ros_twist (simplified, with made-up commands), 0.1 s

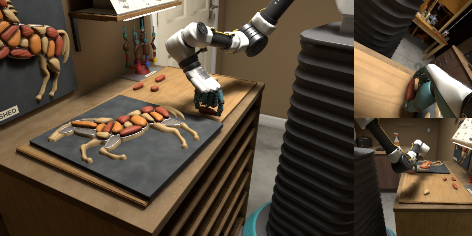R 373 -284 39, 0 0 -100, -15 99 0, 46, tips 15 5 125, 15 89 125, 6 44 70, -9 40 61, -21 39 56. Base. Camera 1011 302 471, -57 -67 -47, -75 66 -1

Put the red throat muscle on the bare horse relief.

twist: {linear: {x: -0.002, y: -0.001, z: 0.095}, angular: {x: 0.00, y: 0.00, z: 0.00}}
gripper: {position: 0.032}
thumb: {thumb_x: 0.000, thumb_y: 0.000, thumb_z: 0.000}
index: {index_x: 0.000, index_y: 0.000, index_z: 0.000}
middle: {middle_x: 0.000, middle_y: 0.000, middle_z: -0.017}
ring: {ring_x: -0.010, ring_y: 0.001, ring_z: -0.017}
little: {little_x: -0.005, little_y: 0.011, little_z: -0.017}
cmd_vel: {linear: {x: 0.000, y: 0.000}, angular: {z: 0.00}}
